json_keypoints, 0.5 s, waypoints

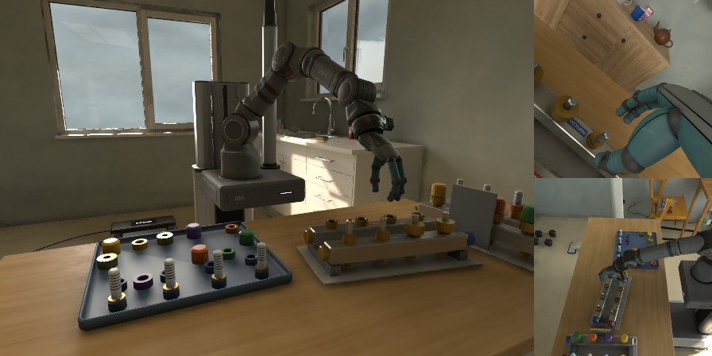R 594 117 152, 0 0 -100, 98 -18 0, 50, tips 14 9 104, 20 70 105, 6 71 105. Base. Camera 1050 -328 307, -90 39 -21, 39 92 0
{"arm": {"points": [593.0, 116.4, 271.9, 559.3, 123.2, 151.8, 627.7, 110.4, 152.0], "thumb": [13.8, 8.5, 104.5], "index": [20.4, 70.4, 105.3], "middle": [5.7, 71.0, 105.5]}, "base": [0.0, 0.0, 0.000]}

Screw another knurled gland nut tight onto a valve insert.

{"arm": {"points": [472.4, -67.3, 266.0, 439.1, -77.6, 146.0, 505.9, -56.1, 146.1], "thumb": [13.0, 8.2, 104.3], "index": [20.4, 70.1, 105.4], "middle": [5.7, 71.2, 105.5]}, "base": [-0.1, 0.1, 0.000]}
